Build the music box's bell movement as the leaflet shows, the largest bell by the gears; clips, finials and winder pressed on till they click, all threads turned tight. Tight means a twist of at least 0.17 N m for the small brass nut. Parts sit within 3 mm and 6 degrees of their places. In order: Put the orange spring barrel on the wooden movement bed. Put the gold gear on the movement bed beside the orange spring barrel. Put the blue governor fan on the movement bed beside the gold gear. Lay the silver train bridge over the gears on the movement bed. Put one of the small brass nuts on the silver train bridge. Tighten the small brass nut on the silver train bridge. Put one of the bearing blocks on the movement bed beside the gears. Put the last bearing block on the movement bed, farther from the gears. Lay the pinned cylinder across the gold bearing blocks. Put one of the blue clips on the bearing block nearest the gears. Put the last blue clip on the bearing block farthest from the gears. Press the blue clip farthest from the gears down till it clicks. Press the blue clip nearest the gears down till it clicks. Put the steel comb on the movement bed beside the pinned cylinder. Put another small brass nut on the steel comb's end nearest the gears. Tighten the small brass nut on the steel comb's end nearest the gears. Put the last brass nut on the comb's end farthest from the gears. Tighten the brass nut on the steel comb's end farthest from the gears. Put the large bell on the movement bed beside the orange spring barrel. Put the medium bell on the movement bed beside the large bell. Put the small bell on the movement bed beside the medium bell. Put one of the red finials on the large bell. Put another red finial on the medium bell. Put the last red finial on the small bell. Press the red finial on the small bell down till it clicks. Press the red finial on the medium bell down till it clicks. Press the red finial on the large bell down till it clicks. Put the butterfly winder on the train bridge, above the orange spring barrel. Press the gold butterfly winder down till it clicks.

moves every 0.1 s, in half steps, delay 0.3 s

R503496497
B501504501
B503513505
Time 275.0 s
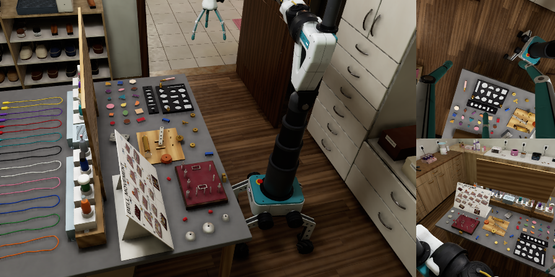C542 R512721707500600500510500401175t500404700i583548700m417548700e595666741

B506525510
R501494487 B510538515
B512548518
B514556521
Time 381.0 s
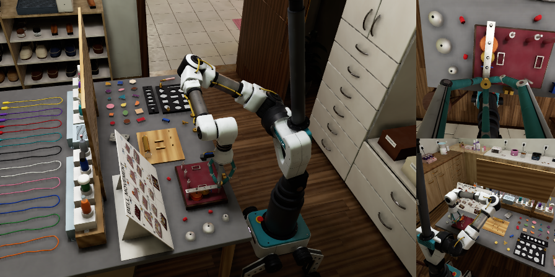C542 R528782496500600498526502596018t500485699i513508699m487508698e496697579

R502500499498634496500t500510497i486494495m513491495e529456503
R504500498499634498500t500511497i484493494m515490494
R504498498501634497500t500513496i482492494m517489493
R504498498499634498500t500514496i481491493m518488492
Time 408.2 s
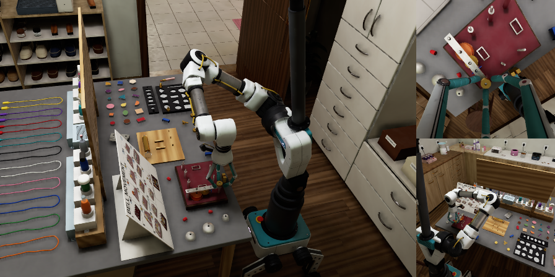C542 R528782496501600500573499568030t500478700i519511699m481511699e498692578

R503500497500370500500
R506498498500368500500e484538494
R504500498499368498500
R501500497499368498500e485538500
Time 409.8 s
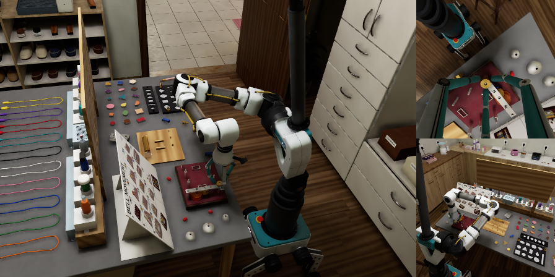C542 R528782496499600501428500431030t500478700i519511699m481511699e488718573

R504498498500454500500
hold
hold
R502498499
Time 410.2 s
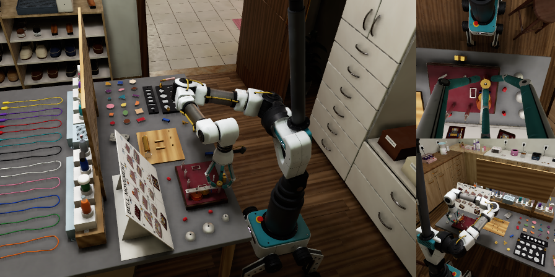C542 R528782496499600500485500401030t500478700i519511699m481511699e487723573

hold
Rt500505500i497498500m504497500
R502498499500504500500
R502498499500506500500t500505500
R504498498500508500500t500501500i497498500m503498500
R504498498500510500500t500504499i497498499m504498499
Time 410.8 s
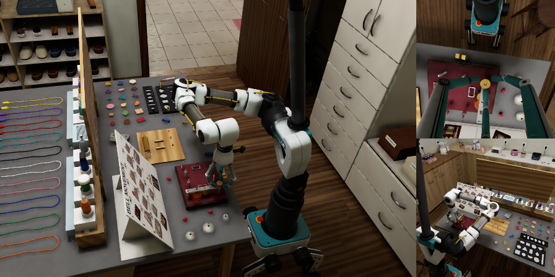C542 R528782496499600500489500401029t500479700i518511699m482511699e487723573

R504498498500514500500t500508498i492496498m509495497
R504498498500538500500t500508497i492496497
R504498498500576500500t500509497i491495497m511493496e503484507
R503498497500610500500t500510496i489494496m512491495
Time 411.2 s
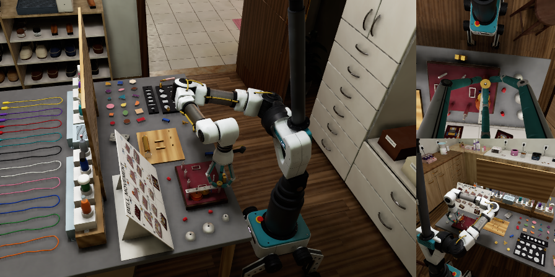C542 R528782496499600500484500401022t500483700i515508699m485509700e487723573

R503498497500628500500
R501498497500634500500e505474513
R501498497498634501500t500509497
R501498497498634501500t500511496i488493495m514490494
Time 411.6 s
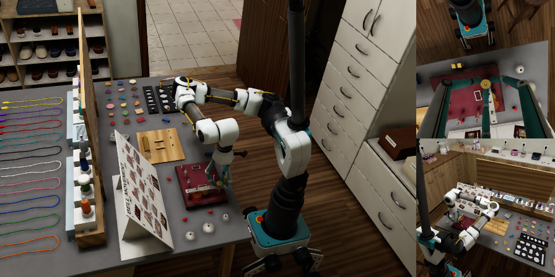C542 R528782496499600500449500414019t500484699i514508699m486509699e488721573

R501498497498634501500t500513496i486492494m516490493e508470514
R501496497500636500500t500514496i484491494m518488493
R501496497500636500500m518489493
R502496499498636501500t500511496i487493495m515490494e511466515
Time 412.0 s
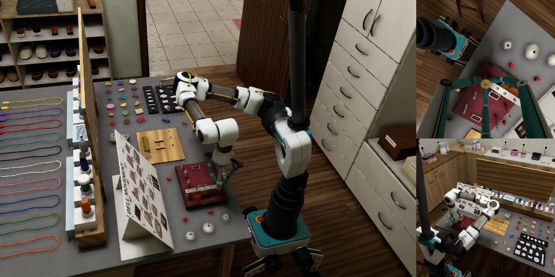C542 R528782496499600500403500476019t500484699i513508698m486508699e489716574

R502498499498636501500t500513496i486492495m517489493
R502496499498634501500i485491494m518488492
R502496499500634500500t500511497i487492495m515490494e515460511
R502496499500634500500t500509497i490494496m512491495
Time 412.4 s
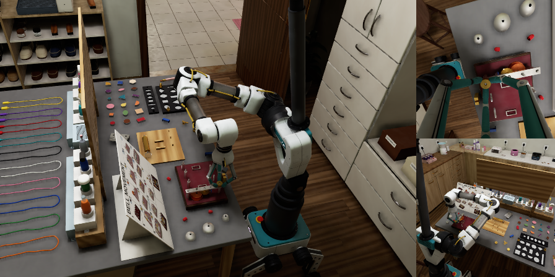C542 R528782496500600500416500554018t500485699i513508698m486508699e491710576

R502496499500636500500
R502498499498636501500
R502498499498636501500e521458508
R502496499499634503500t500511496i487493495m514490494
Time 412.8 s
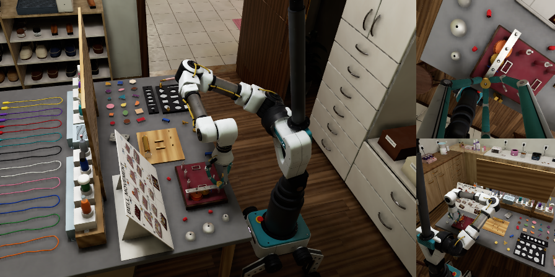C542 R528782496500600500481500598019t500484699i514508698m486508699e493702577

R502496499500634500500t500509497i489494496m512491495
R502496499500634500500
R504496498500636500500e526454504
R504496498500636500500
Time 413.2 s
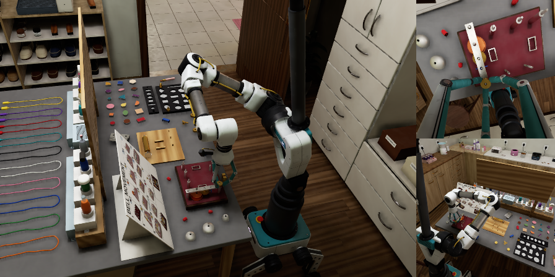C542 R528782496500600500550501587019t500484699i514508698m486508699e497695578

R504496498498636501500
R502496499498610501500
R502496499500568500500
hold
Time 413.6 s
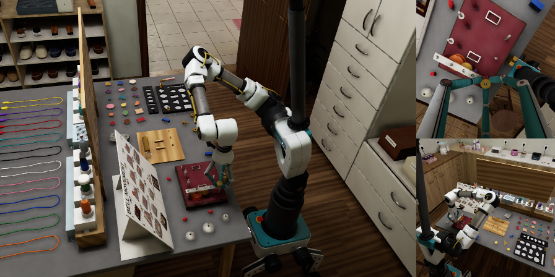C542 R528782496499600500599501514019t500484699i514508698m486508699e501687578

hold
hold
Rt500510497i486494495m513489494
R504496498501502502500t500515495i481491492m518486491
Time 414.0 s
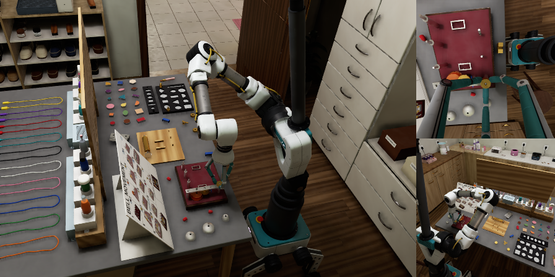C542 R528782496499600500594501465019t500484699i514507698m486509699e505682577

R504496498501516502500t500524491i470485486m529480485e507488501
R504496498500530500500t500527490i467483484m532478483
R504496498500540500500m532478483
R504496498500544500500i467483484
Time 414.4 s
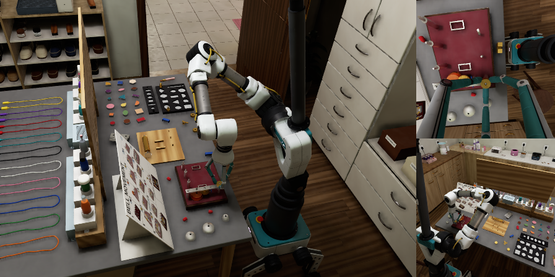C542 R528782496499600500594501465019t500484699i514508698m487508699e505682577

R504496498500546500500
R504496498498548501500
R504496498498548501500
R504496498500546500500
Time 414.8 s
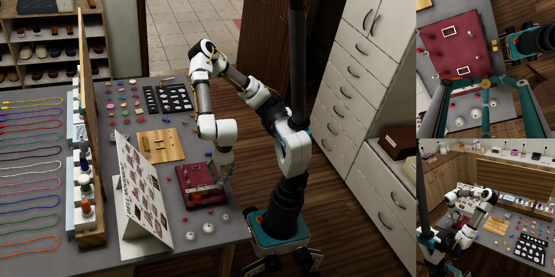C542 R528782496499600500584501446017t500485699i513507698m487508698e507679577

R504496498500546500500
R504496498500546500500t500526489i466485483m531476482
R504496498500546500500
R502496499500544500500t500523491i469491487m526475485
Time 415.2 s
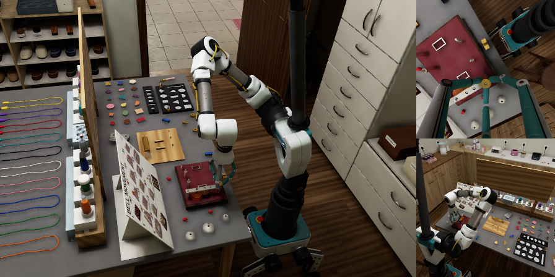C542 R528782496499600500566501425017t500485699i514506698m488509698e509676576

R501496497500532500500t500525491i467491486m527473484
Rt500526489i464491484m528470482
hold
Rt500526490i464493484m527468482
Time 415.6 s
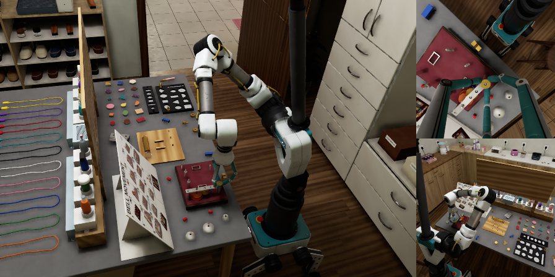C542 R528782496499600501544501410017t500485698i514503698m489511698e512673575

hold
Ri463494484m526467482
R501496497500506500500
R501496497500516500500i463495485m526466482
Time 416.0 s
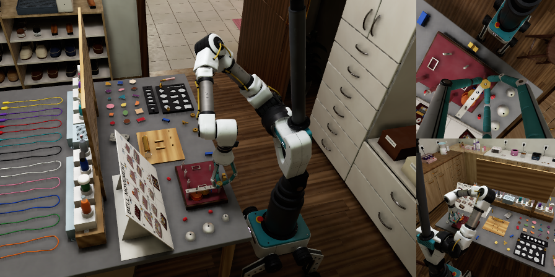C542 R528782496499600500537501407017t500485698i514504698m489511698e513672575

R501496497500520500500e511490500
hold
Ri463494484m526465481
Ri472484486
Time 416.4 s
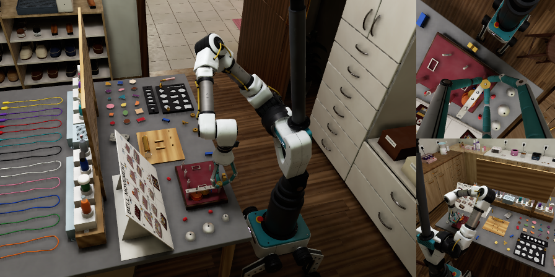C542 R528782496500600500534501406017t500485698i514504698m488511698e513672575

Rt500527489i498483497m529498489
Rt500497502i526510513m492513507
R507494491t500496503i526510513
R507488491t500495503i524509511
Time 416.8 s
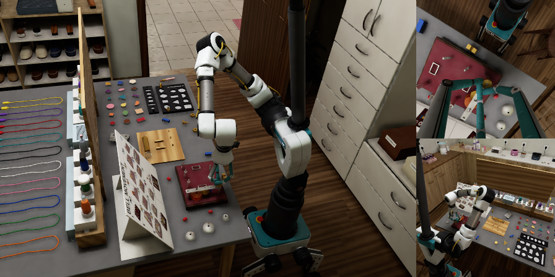C542 R528782497500600501528501404017t500489697i482504686m492486692e515671575

R507490495i525508510m497507502
Rt500501500i524506509m502507501
R504498500t500503499i523504507m505510500
Ri521504506m504507500
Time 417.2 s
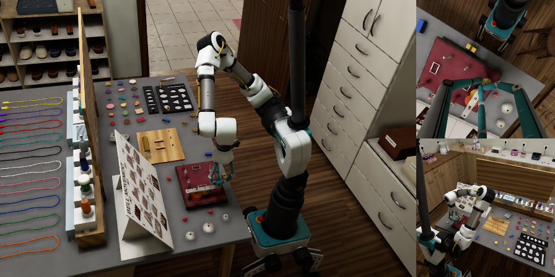C542 R528781496499600500528500404013t500485700i493504692m485495698e515670575

Rt500503499i519504506m502503500
R502498499500500500500
Ri497499500
Ri488497497
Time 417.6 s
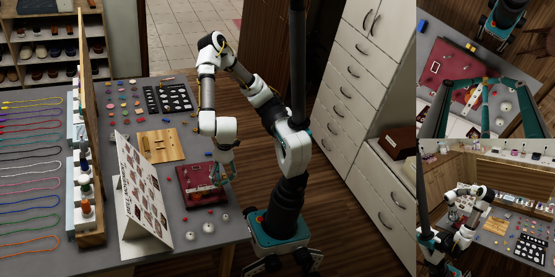C542 R528779496499600500528500404014t500486700i511507698m488507699e515670576

Ri487497496
hold
Rt500499500m499500500
Rt500493500i504503500m494503500
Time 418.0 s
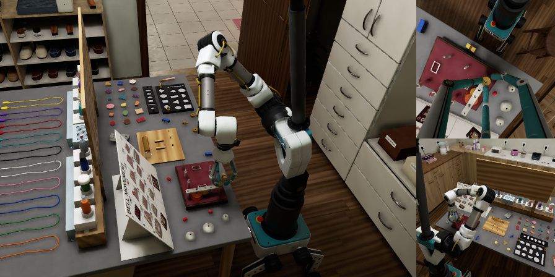C542 R528779496499600500528500404019t500487700i519508702m489507700e515670576

Rt500491500i507504500m493504500
hold
hold
hold
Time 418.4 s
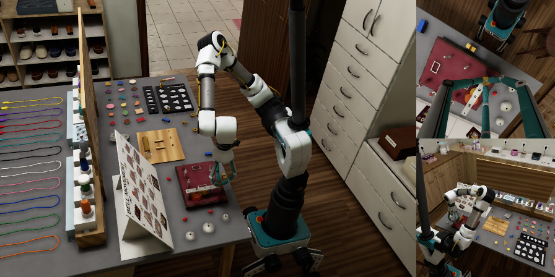C542 R528779496499600500528500404017t500485700i513507699m487508700e515670576

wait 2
R504504498
R506510499
R506514499
R504514498
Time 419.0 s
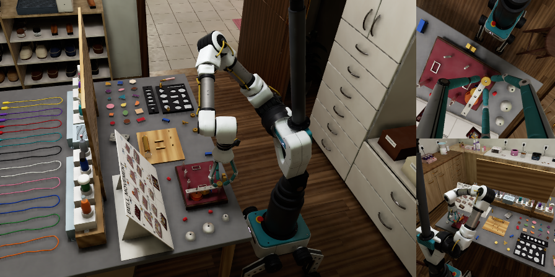C542 R528779496499600500528500404031t500478700i519511700m482511700e515670576

R504510498
hold
hold
hold
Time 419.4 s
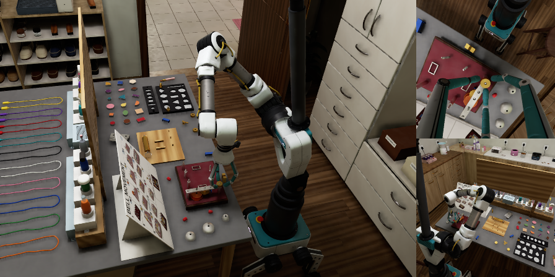C542 R528781496500600500528500404031t500478700i519511700m482511700e515670575

R502498499500498500500
R501498497500496500500
R501498497500494500500
R502498499500492500500
R502498499
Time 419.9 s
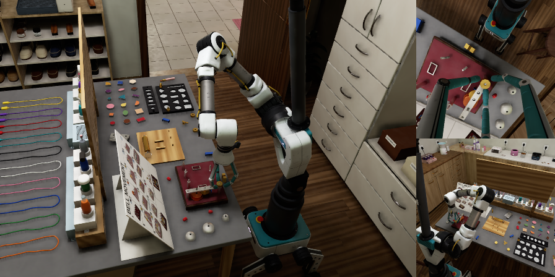C542 R528782496500600500528500404031t500478700i519511700m482511700e515671575

R502498499500490500500
R502498499500458500500
R502498499502418499500
R502498499502388499500
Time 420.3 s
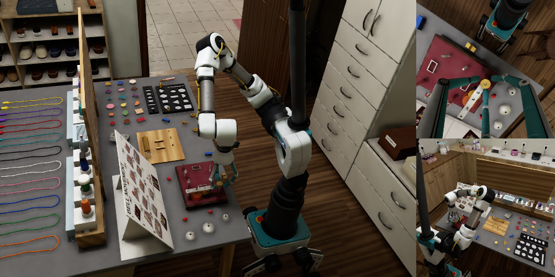C542 R528782496500600500532500405031t500478700i519511700m482511700e514671575

R501498497501378502500
R502498499501374502500
R502498499501374502500e464548507
R502500499502374499500
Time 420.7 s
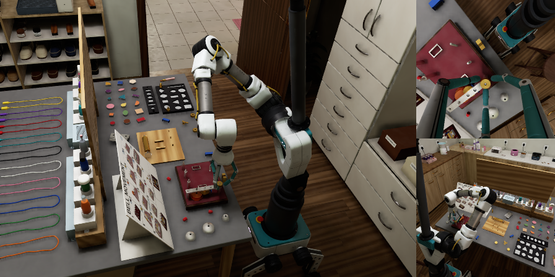C542 R528782496500600500566500425031t500478700i519511700m482511700e509676576

R501500497500374500500
R503498497501374502500
R501498497501374502500e474546500
R502498499501374502500
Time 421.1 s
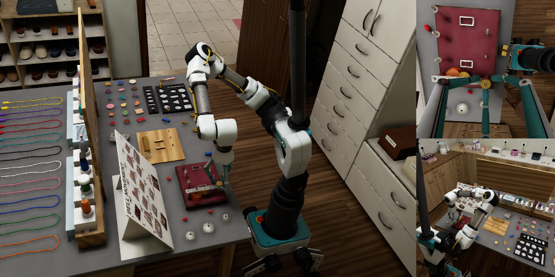C542 R528782496500600500600500490031t500478700i519511700m482511700e503685577

R502498499500380500500
R502498499500416500500
R504498498500456500500
hold
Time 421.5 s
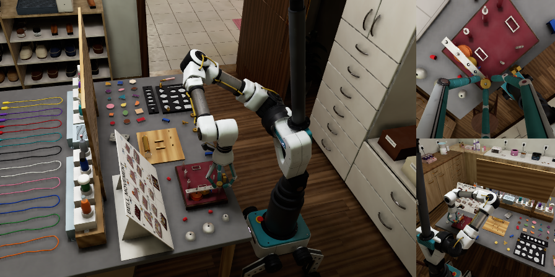C542 R528782496499600500584501553031t500478700i519511700m482511700e498693577

hold
hold
Rt500503500i497499500m503498500
Rt500505500i496498500m504497500
